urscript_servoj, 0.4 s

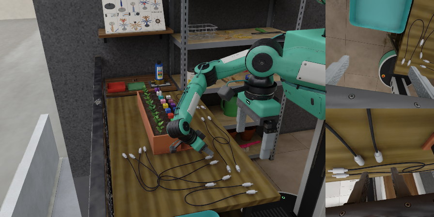R joints 74 8 -98 62 111 -106 45, 527 -29 872, -68 -14 -72, 19 -98 0, 40. L joints 120 58 -107 95 -74 98 -144, 581 383 1199, 0 0 -100, 0 -100 0, 110. Torso joints 684. Base. Camera 902 882 1569, -17 -88 -45, -98 20 -2
servoj([1.2916, 0.1399, -1.7124, 1.0807, 1.9413, -1.8419, 0.7872]) # right
rq_move(162) # right
servoj([2.0986, 1.0174, -1.8590, 1.6653, -1.2870, 1.7090, -2.5133]) # left
rq_move(0) # left
set_torso([0.684])
set_base([0.000, 0.000, 0.0000])

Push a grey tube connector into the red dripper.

servoj([1.2904, 0.1436, -1.7127, 1.0832, 1.9395, -1.8410, 0.7858]) # right
servoj([2.0998, 1.0171, -1.8576, 1.6682, -1.2856, 1.7104, -2.5096]) # left
